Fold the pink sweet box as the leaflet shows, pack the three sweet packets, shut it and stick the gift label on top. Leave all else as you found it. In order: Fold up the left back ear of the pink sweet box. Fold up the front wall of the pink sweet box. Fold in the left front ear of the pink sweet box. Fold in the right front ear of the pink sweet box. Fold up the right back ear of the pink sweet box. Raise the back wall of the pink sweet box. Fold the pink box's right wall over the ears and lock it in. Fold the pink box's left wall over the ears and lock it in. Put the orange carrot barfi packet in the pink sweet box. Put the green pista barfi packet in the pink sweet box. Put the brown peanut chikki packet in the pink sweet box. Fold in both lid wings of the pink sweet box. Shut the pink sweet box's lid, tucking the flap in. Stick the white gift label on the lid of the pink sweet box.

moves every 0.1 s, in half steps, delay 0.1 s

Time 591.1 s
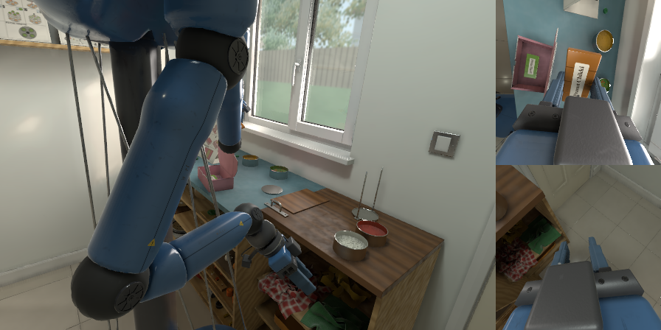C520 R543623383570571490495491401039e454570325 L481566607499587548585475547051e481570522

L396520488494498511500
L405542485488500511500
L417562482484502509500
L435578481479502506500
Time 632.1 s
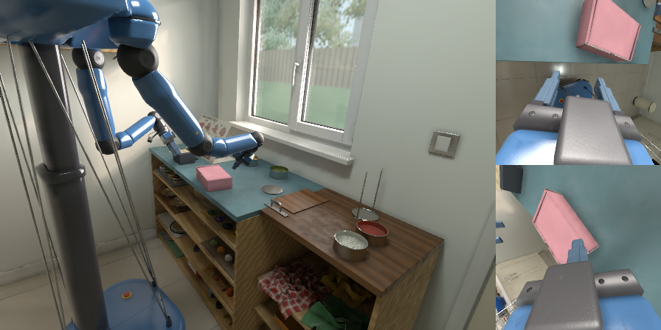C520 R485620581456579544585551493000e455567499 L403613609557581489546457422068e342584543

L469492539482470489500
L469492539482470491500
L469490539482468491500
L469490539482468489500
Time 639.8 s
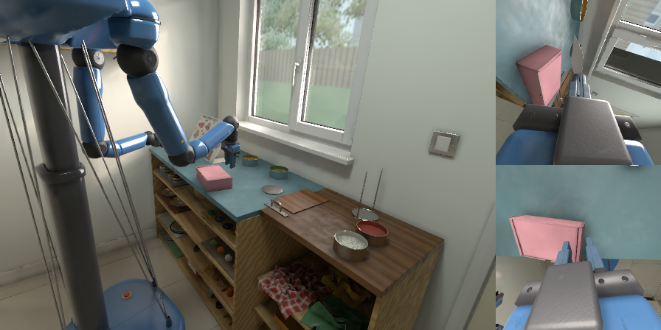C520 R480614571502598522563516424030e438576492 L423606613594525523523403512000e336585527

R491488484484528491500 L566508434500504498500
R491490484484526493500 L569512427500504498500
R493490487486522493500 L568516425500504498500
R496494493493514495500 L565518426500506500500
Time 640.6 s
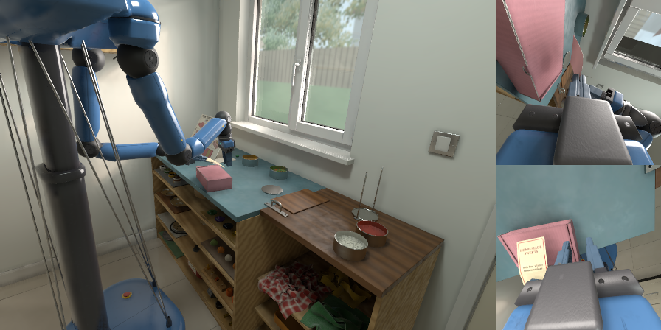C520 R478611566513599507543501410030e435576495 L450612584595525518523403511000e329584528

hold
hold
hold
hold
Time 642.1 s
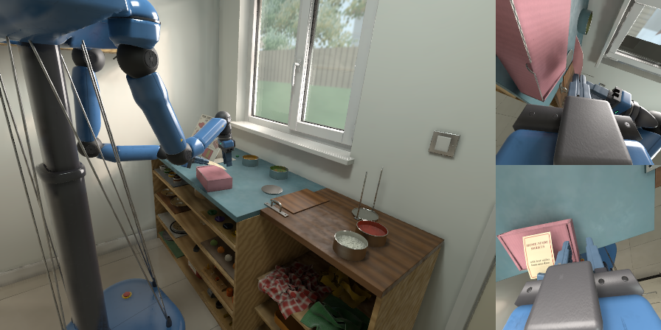C520 R478611566512599506543500410030e435576495 L451616582595525517523403511000e330584529

R497506517 L497530496502500498500
R493514534 L493526495503500495500
R488520553 L493522495503500495500
R487526566 L493520497
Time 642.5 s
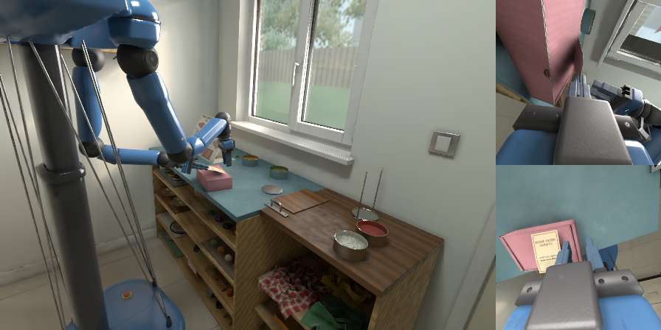C520 R477613572512599506543500410030e436574500 L450623581596521517520402509000e331584529

R486530570 L496518499500500498500
R487532566 L496516501
R489536557 L498508500
R491540545
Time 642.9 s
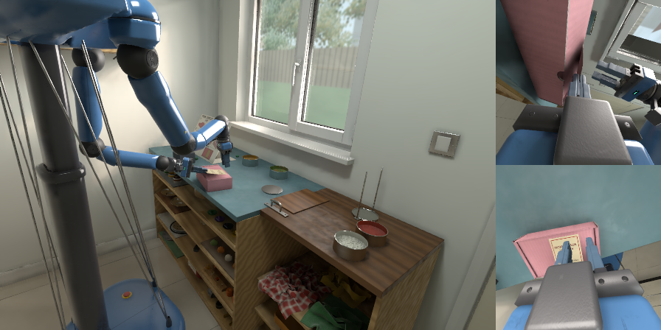C520 R474620585512599505543499410030e437569508 L450627581596520517519402509000e332585530

R492538530
R496534519
R498530511
R498526502
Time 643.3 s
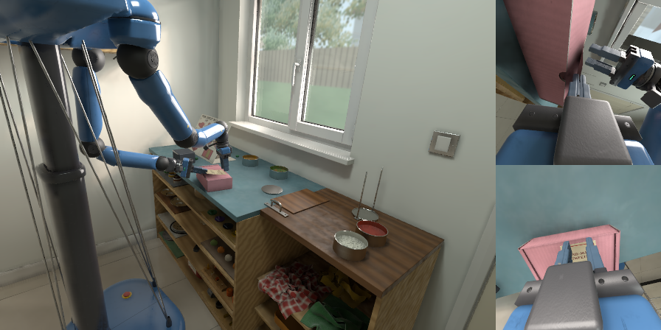C520 R473628593512599505543500410030e437564515 L450627581596520517519402509000e332585530

R500516500
L498500498
hold
hold
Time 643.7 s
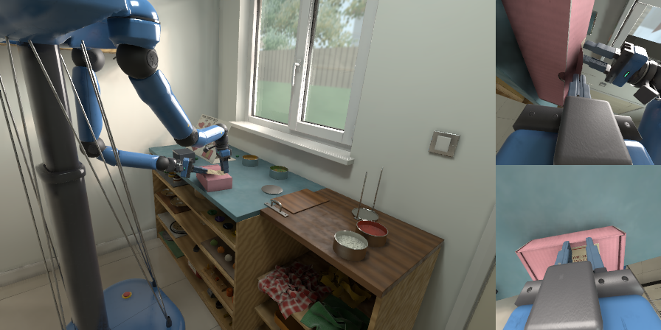C520 R472631593512599506543500410030e437563516 L450627581596520517519402509000e332585530

L498500498500500500512
hold
hold
hold
hold
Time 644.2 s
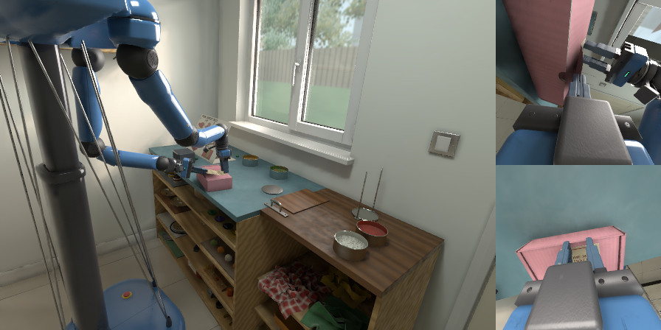C520 R472631593512599506543500410030e438563516 L450627581596520517519402509000e332585530

hold
L491502496
L482500491
L471502488
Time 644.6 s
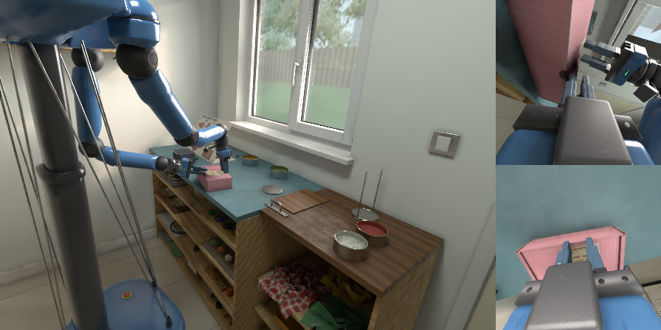C520 R472631593512599506543500410030e437563516 L449627580596520517519402509012e331584529

L466508484499500504500
L471520486496502511503
L477540488490502520503
L489540496488500523503
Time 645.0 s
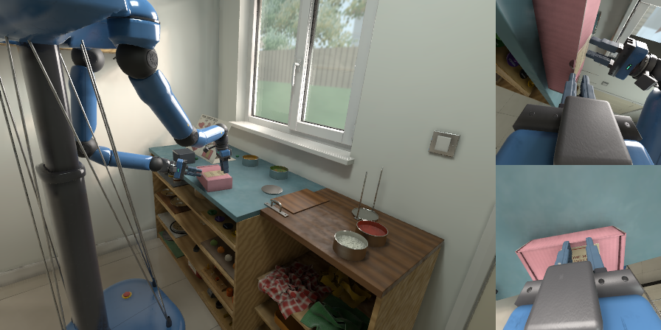C520 R472631593512599506543500410030e437563516 L442629577596524516523403510012e326583525

L505526505493498516503
R495508497 L512512508497498507495
R484508491
R473510485
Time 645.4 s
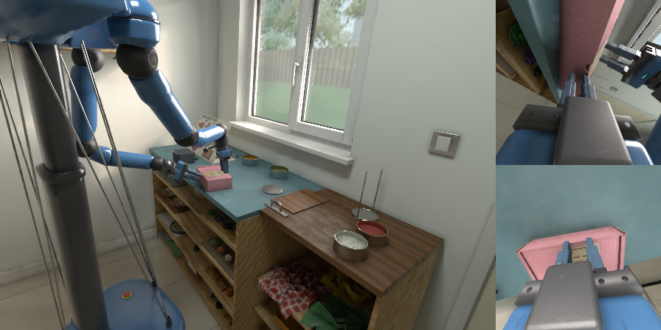C520 R472631593513599506543500410030e437563515 L441635577592536515534407516015e327584526

R468510482
R463510479
R465510480
R468510482
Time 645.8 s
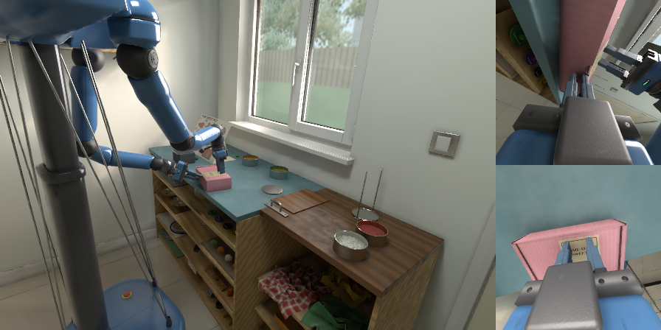C520 R466631590513599507543500410030e433568510 L441635577592536516534407516010e326584526

R468510482
R468510482
R466510482
R465510480
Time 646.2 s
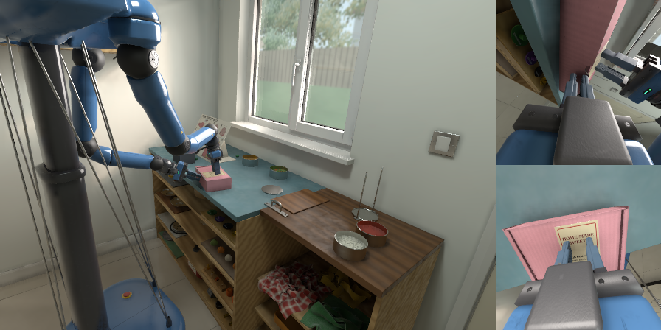C520 R460631588514599507543500410030e430571507 L441635577592536516534407516010e326584526

R467510480
R468510482
R468508482
R474508485
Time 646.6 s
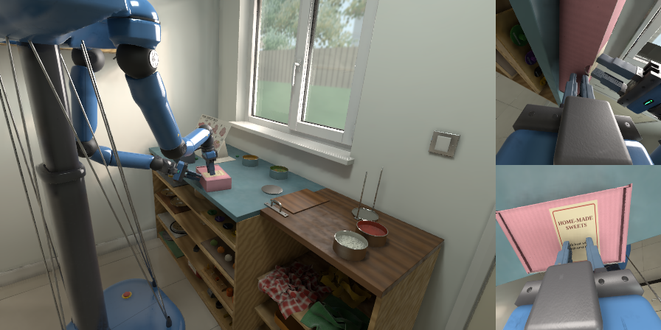C520 R453632584514599507543500410030e426574502 L441635577592536516534407516010e326584526

R486508491
hold
hold
R501488496 L487500505
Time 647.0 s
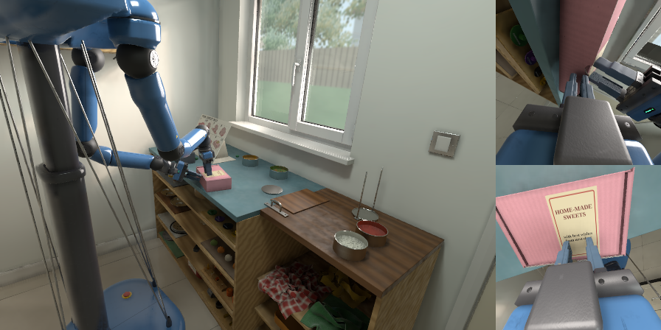C520 R451632583513599506543500410030e426574501 L441635577592536516534407516010e326584526

R504466491500500502504 L470494512500502500514
R513444483 L463478530
R520436467502500500515 L461460547500500500530
R530440445 L461450559
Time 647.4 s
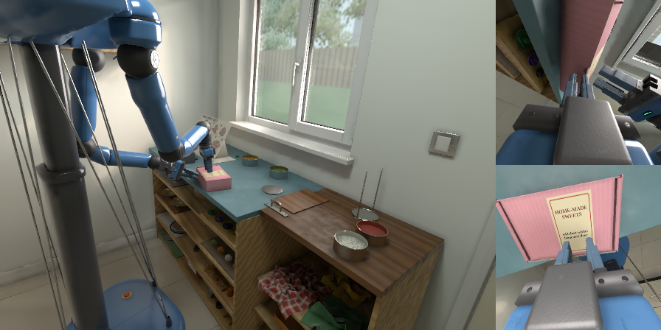C520 R452625581512599507544501410034e426575500 L436633581592536515534407516010e326583523

R536450423504500497510 L462446563500500500540
R538456417504500497500 L464446562500500500532
R537460419504500497505 L467450558500498500524
R528468435 L475462546
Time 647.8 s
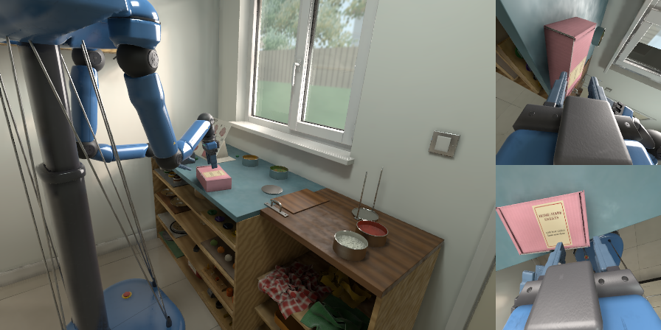C520 R460612564514598510544503410060e426581485 L426620596592536515534407516058e331584521

R518478456 L482474532
R510488478 L491486518500500500500
hold
R502500500500500500500
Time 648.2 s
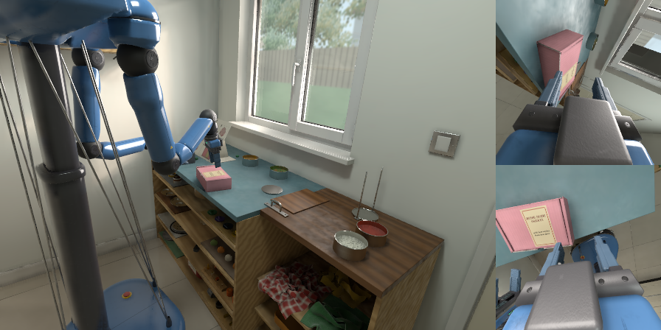C520 R464607556514598511544504410060e426582482 L423615602592536515534407516060e332584522

hold
R500500498
hold
hold
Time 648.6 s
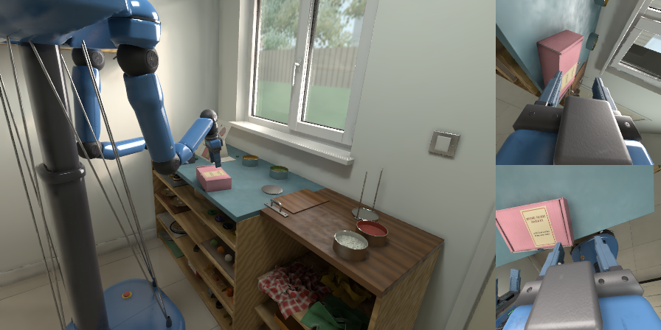C520 R464608556514598511544504410060e426582482 L423615602592536515534407516060e332584522

hold
hold
hold
R500500500
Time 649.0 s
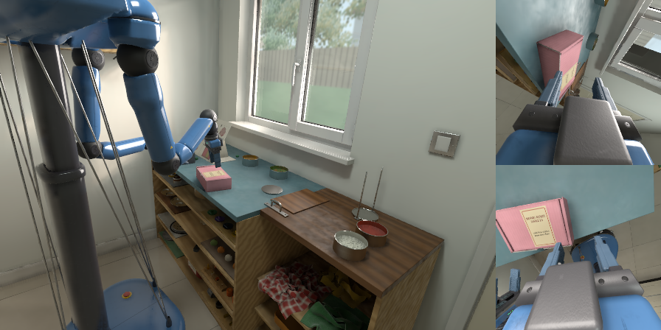C520 R464608556514598511544504410060e426582482 L423615602592536515534407516060e332584522

hold
hold
hold
hold
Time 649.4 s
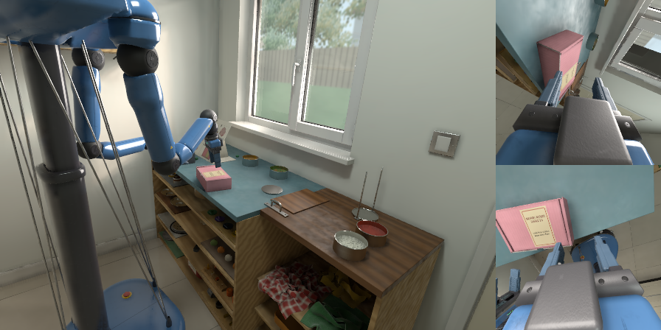C520 R464608556514598511544504410060e426582482 L423615602592536515534407516060e332584522

done
